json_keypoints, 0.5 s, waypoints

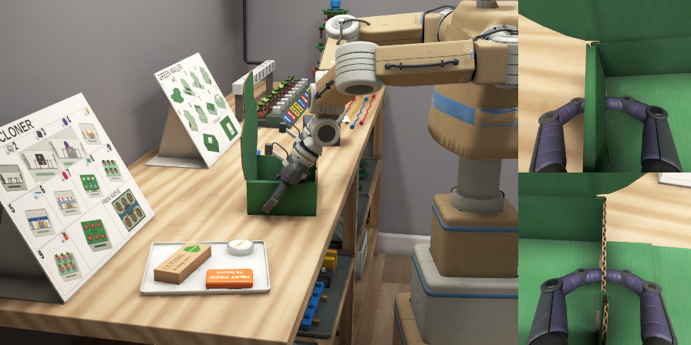R 492 -142 809, 61 -1 -79, -3 -100 0, 0, tips 0 -9 130, 0 5 130. L 514 98 812, 58 5 -81, -2 -100 -7, 5, tips 0 7 128, 0 -14 129. Base. Camera 438 1738 1409, 5 -95 -29, -100 -5 0
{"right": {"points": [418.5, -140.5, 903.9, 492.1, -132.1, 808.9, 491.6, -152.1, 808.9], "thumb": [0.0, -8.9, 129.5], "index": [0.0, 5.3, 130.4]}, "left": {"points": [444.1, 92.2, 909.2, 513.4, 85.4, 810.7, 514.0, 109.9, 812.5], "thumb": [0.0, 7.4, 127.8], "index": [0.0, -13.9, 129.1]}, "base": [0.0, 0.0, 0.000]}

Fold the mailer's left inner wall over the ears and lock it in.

{"right": {"points": [418.6, -140.2, 900.0, 492.4, -132.0, 805.2, 491.9, -152.0, 805.1], "thumb": [0.0, 6.6, 118.6], "index": [0.0, -19.6, 108.4]}, "left": {"points": [442.5, 99.0, 891.7, 512.8, 92.0, 794.2, 513.7, 111.9, 795.5], "thumb": [0.0, 2.5, 125.3], "index": [0.0, -1.9, 123.6]}, "base": [0.0, 0.3, 0.000]}
